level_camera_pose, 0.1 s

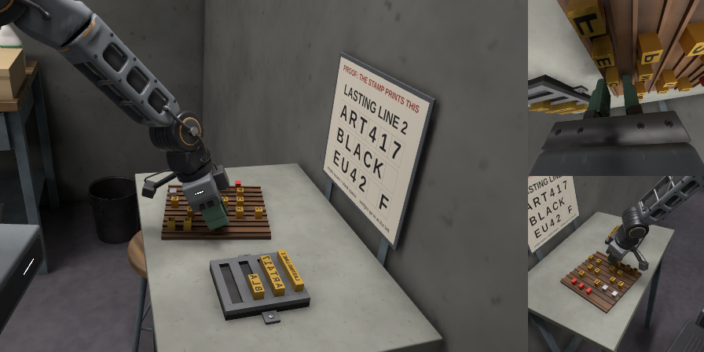R -54 467 734, 40 92 5, -12 -1 99, 23. Camera 1369, 4 45 89, 100 -8 0
R487617433540592505488499599023

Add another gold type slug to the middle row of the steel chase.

R487617433540592505488499599000
